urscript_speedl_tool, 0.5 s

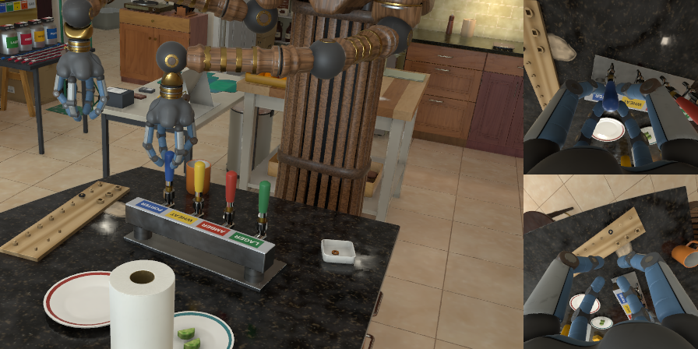R -476 558 1644, 0 100 1, 99 0 -12, 41, tips 0 -31 179, 30 0 179, 0 30 178, -31 0 179. L -204 632 1518, 0 100 0, 86 0 51, 34, tips 0 27 179, 27 -1 179, 0 -27 179, -27 0 179. Base. Camera 860, 3 40 92, 100 -8 0

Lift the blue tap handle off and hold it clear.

speedl(in_tool([0.000, 0.000, 0.000, 0.00, 0.00, 0.00]), a=5) # right
rq_move(201) # right
set_thumb([0.000, 0.000, 0.000]) # right
set_index([0.000, 0.000, 0.000]) # right
set_middle([0.000, 0.000, 0.000]) # right
set_ring([0.000, 0.000, 0.000]) # right
speedl(in_tool([0.001, 0.000, 0.000, 0.00, -0.01, 1.81]), a=5) # left
rq_move(210) # left
set_thumb([0.000, 0.000, 0.000]) # left
set_index([0.000, 0.000, 0.000]) # left
set_middle([0.000, 0.000, 0.000]) # left
set_ring([0.000, 0.000, 0.000]) # left
set_base([0.000, 0.000, 0.000])
